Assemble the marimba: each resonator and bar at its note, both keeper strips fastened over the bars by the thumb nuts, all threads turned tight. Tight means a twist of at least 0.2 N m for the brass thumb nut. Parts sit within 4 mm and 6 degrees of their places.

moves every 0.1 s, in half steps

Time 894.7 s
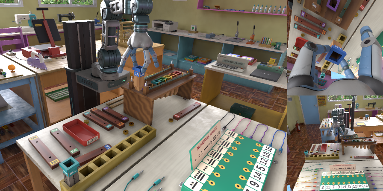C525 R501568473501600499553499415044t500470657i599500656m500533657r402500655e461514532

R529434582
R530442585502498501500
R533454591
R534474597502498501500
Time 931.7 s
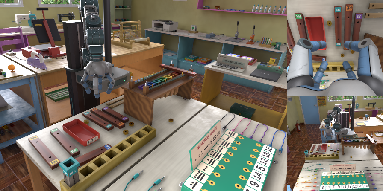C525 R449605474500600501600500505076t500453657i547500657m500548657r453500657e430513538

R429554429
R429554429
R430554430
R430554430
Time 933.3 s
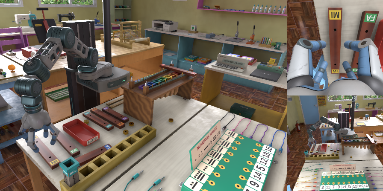C525 R397644424500600501600500503076t500453657i547500657m500548657r453500657e410543485

hold
R503502499
R501508498
R501522498
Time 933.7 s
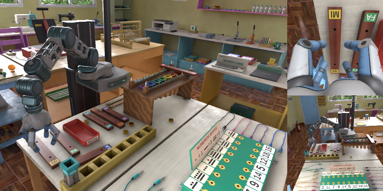C525 R397645424500600500600500503076t500453657i547500657m500548657r453500657e410543485

R501534498
R501540498
R500536500
R500530500
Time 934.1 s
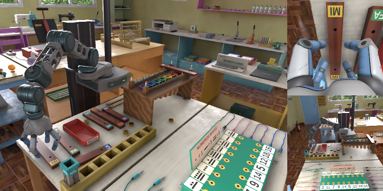C525 R397652424500600500600500503076t500453657i547500657m500548657r453500657e410547483

R502520501
hold
hold
hold
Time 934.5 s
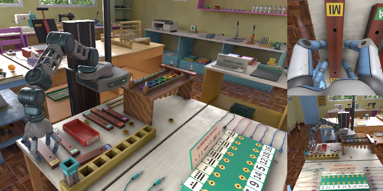C525 R398655424500600500600500503076t500453657i547500657m500548657r453500657e410548482

hold
hold
R499500502
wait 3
Rt500505500i496500500m500496500r504500500
hold
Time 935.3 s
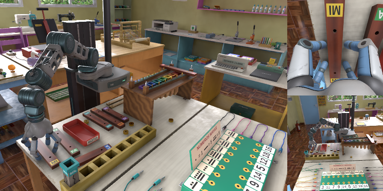C525 R397655424500600500600500503072t500455657i546500657m500546657r454500657e410548482

Rt500505500i496500500m500496500r504500500
Rt500505500i496500500m500496500r504500500
Rt500505500i496500500m500496500r504500500
Rt500505500i496500500m500496500r504500500
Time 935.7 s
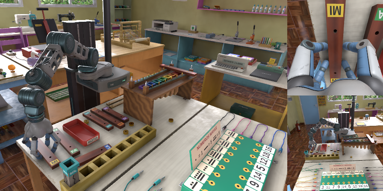C525 R397655424500600500600500503061t500461657i541500657m500541657r459500657e410548482

Rt500505500i496500500m500496500r504500500
R500500500t500499500i500500501m500496500r504500500
Rt500499500m500501501r504500501
Rt500506498i492500498m500493498r506500498
Rt500519494i474500491m500476491r523500491
Rt500528488i460500481m500461481r538500481
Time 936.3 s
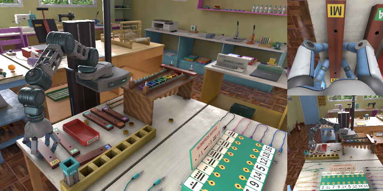C525 R397655424500600500600500503054t500465657i538500657m500538657r464500657e410548482

Rt500529486i457500477m500457477r541500477
hold
hold
R508470505t500527487r539500478
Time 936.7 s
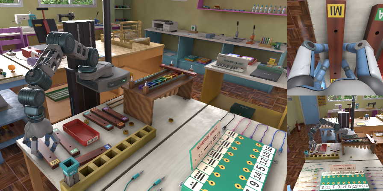C525 R397655424500600500600500503052t500466656i537500657m500537657r465500656e410548482

R519442514
R542428531
R562432548
R574436558500498500500
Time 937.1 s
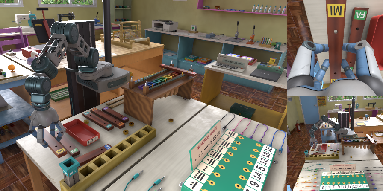C525 R405642430500600500600500503052t500466656i537500657m500537657r465500656e415536489

R579442561e537438561
R581446563
R580446564
R582444565
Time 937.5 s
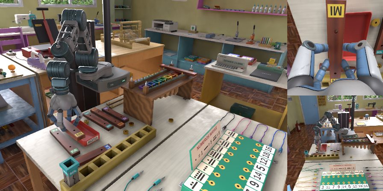C525 R422630443500600499600500504052t500466656i537500657m500537657r465500656e423524503

R580446564503498499500
R580446564
R580446564
R581446567
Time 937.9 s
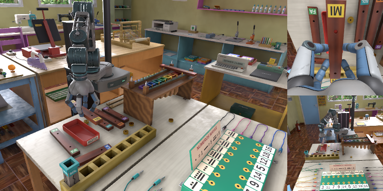C525 R438619457500600499600500505052t500466656i537500657m500537657r465500656e430516519

R579446566501498498500
R579446566
R579446566
R581446567
